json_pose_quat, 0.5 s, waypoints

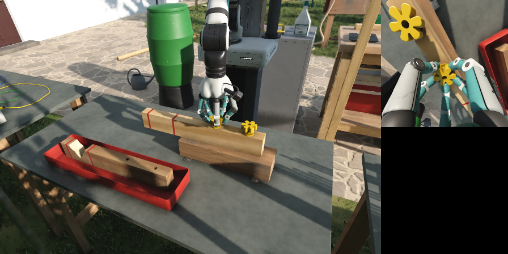R 568 154 171, 0 0 -100, 10 -100 0, 35, tips 0 -29 147, 27 -10 147, 15 19 146, -11 21 146, -27 -6 146. Base. Camera 1178 403 584, -72 -41 -56, -46 89 -6
{"arm": {"position": [0.568, 0.154, 0.171], "rotation": [0.002, -0.999, -0.049, 0.002], "gripper": 0.035, "thumb": [0.000, -0.029, 0.147], "index": [0.027, -0.010, 0.147], "middle": [0.015, 0.019, 0.146], "ring": [-0.011, 0.021, 0.146], "little": [-0.027, -0.006, 0.146]}, "base": [0.000, 0.000, 0.000]}

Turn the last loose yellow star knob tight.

{"arm": {"position": [0.569, 0.154, 0.172], "rotation": [0.001, -0.997, 0.078, -0.001], "gripper": 0.021, "thumb": [0.000, -0.005, 0.134], "index": [-0.002, 0.004, 0.128], "middle": [0.004, -0.004, 0.132], "ring": [-0.007, -0.007, 0.130], "little": [0.006, -0.008, 0.128]}}
